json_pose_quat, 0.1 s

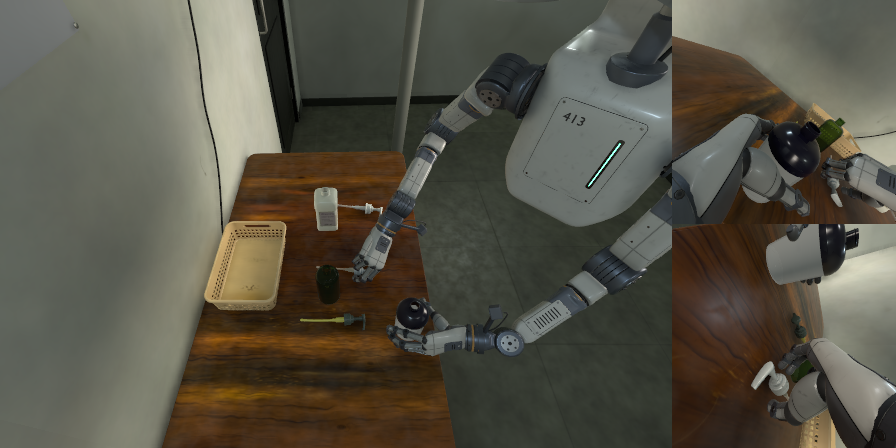R 358 -289 772, 37 -45 -81, 77 64 -1, 46, tips 15 16 124, 24 78 125, 6 77 125, -10 41 66, -21 39 60. L 392 -94 812, -6 -96 -26, -100 7 -3, 96, tips 15 12 123, 21 -106 124, 4 -106 125, -13 -107 122, -28 -104 102. Camera 747 58 1592, -43 -48 -76, -72 69 -3
{"right": {"position": [0.358, -0.289, 0.772], "rotation": [0.275, 0.403, 0.863, -0.132], "gripper": 0.046, "thumb": [0.015, 0.016, 0.124], "index": [0.024, 0.078, 0.125], "middle": [0.006, 0.077, 0.125], "ring": [-0.010, 0.041, 0.066], "little": [-0.021, 0.039, 0.060]}, "left": {"position": [0.392, -0.094, 0.812], "rotation": [0.438, 0.536, -0.584, 0.425], "gripper": 0.096, "thumb": [0.015, 0.012, 0.123], "index": [0.021, -0.106, 0.124], "middle": [0.004, -0.106, 0.125], "ring": [-0.013, -0.107, 0.122], "little": [-0.028, -0.104, 0.102]}}

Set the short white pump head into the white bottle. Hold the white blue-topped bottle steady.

{"right": {"position": [0.359, -0.290, 0.771], "gripper": 0.047, "index": [0.023, 0.077, 0.125], "little": [-0.022, 0.039, 0.059]}, "left": {"position": [0.392, -0.097, 0.811], "rotation": [0.437, 0.536, -0.585, 0.424]}}
